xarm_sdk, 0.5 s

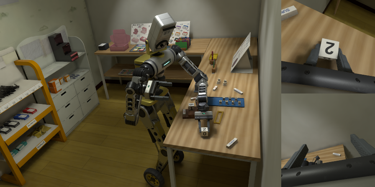R 363 -385 397, 92 38 -10, 36 -91 -18, 110. L 478 -196 36, 33 -62 -71, -88 -47 0, 39. Base. Camera 995 -1326 1009, -58 66 -47, 79 60 -14
right.set_servo_cartesian([362.6, -385.4, 396.8, -118.4, -78.1, -39.4])
right.set_gripper_position(850)
left.set_servo_cartesian([478.5, -196.2, 36.4, 179.9, -44.9, -61.9])
left.set_gripper_position(302)
base.move(0.0, 0.0, 0.0)

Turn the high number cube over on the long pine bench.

right.set_servo_cartesian([362.5, -385.3, 396.9, -118.3, -78.1, -39.5])
left.set_servo_cartesian([478.2, -196.7, 25.1, 180.1, -45.0, -62.2])
left.set_gripper_position(226)
